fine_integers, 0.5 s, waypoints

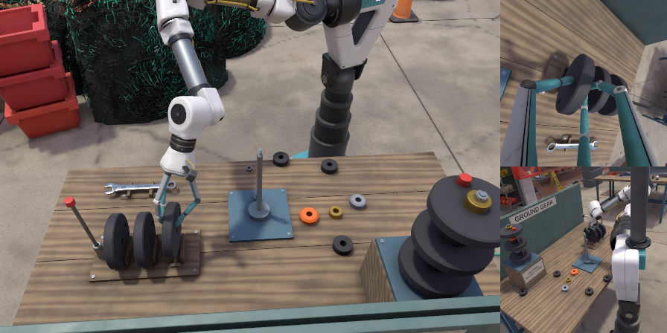R 368 -762 163, 27 -42 -87, -46 -85 26, 14, tips 0 -29 198, 3 4 199, -4 4 199. Base. Camera 982 -777 971, -63 26 -73, 39 92 -1
36756,-76248,16299,26670,-5926,5220,1403,0,-2894,19845,303,438,19927,-407,438,19895,0,0,0

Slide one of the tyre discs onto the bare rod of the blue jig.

35427,-70156,24468,27176,-12619,7146,4215,0,428,18781,-3452,-1987,17437,3344,-1948,17476,-1,13,1
